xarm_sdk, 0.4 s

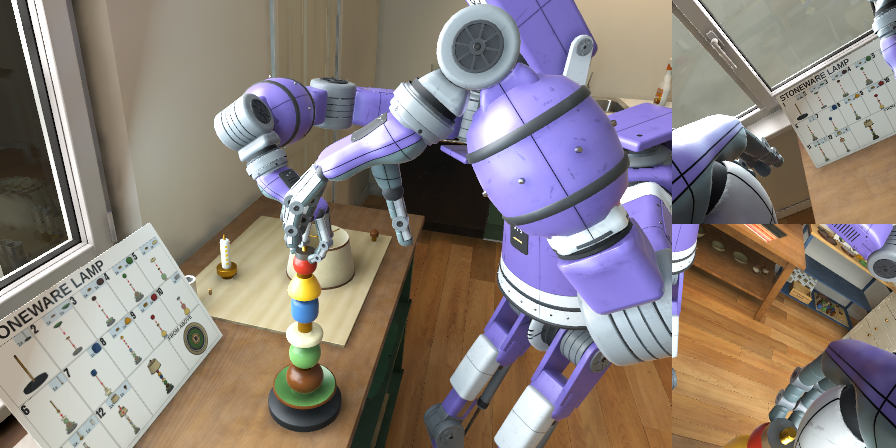R 478 2 337, 0 -1 -100, -61 79 -1, 23, tips 14 28 124, 24 65 125, 6 67 125, -10 41 57. L 493 229 482, 0 0 -100, -91 42 0, 96, tips 15 12 123, 21 -106 124, 4 -106 125, -13 -107 122. Base. Camera 675 669 722, -31 -84 -44, -94 34 3
right.set_servo_cartesian([478.3, 1.8, 337.1, -179.6, -0.3, -142.5])
right.set_gripper_position(205)
right.move_thumb(13.7, 28.2, 123.8)
right.move_index(23.9, 65.3, 124.9)
right.move_middle(6.0, 67.4, 125.0)
right.move_ring(-9.7, 40.9, 57.4)
left.set_servo_cartesian([492.9, 229.1, 481.7, -179.7, -0.1, -114.8])
left.set_gripper_position(850)
left.move_thumb(15.1, 12.0, 123.1)
left.move_index(21.1, -105.7, 124.2)
left.move_middle(4.0, -106.2, 125.3)
left.move_ring(-12.5, -106.9, 121.5)
base.move(0.0, 0.0, 0.0)

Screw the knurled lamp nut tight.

right.set_servo_cartesian([478.6, 3.9, 337.0, -179.9, -0.2, -191.4])
right.set_gripper_position(70)
right.move_thumb(18.7, 58.2, 111.9)
right.move_index(21.8, 51.8, 120.3)
right.move_middle(6.0, 51.4, 119.0)
right.move_ring(-10.7, 42.3, 55.7)
left.set_servo_cartesian([493.1, 229.6, 481.7, -179.7, 0.0, -114.8])
